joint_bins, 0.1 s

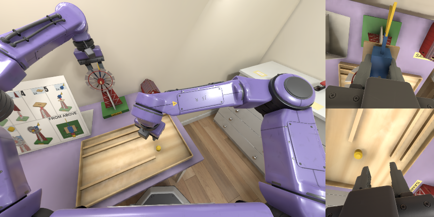R joints 113 18 88 117 70 99 100, 354 44 107, 19 8 -98, 51 85 17, 40. L joints 130 29 53 55 -11 -122 83, 605 288 230, 0 -1 -100, 39 -92 0, 33. Torso joints 581. Base. Camera 129 -2 515, 67 -2 -74, -3 -100 0

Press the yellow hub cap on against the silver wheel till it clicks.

126 130 127 128 133 132 124 108 128 128 128 128 128 128 128 63 128 128 128 128
